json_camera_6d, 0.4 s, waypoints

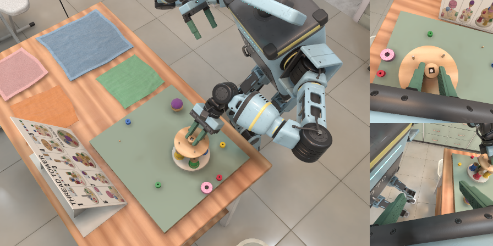R 81 -357 1289, 50 83 26, -55 54 -64, 110. L 26 56 1188, -51 75 42, -65 -66 38, 27. Base. Camera 1202, 0 -51 -86
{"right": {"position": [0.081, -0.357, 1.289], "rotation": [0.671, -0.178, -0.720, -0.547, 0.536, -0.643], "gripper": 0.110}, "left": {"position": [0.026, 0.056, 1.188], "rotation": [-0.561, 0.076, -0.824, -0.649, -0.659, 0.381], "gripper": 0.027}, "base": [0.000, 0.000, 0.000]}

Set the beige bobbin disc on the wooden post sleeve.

{"right": {"position": [0.081, -0.357, 1.289], "rotation": [0.671, -0.178, -0.720, -0.547, 0.536, -0.643], "gripper": 0.110}, "left": {"position": [0.026, 0.061, 1.198], "rotation": [-0.561, 0.076, -0.824, -0.649, -0.659, 0.381], "gripper": 0.019}, "base": [0.000, 0.000, 0.000]}
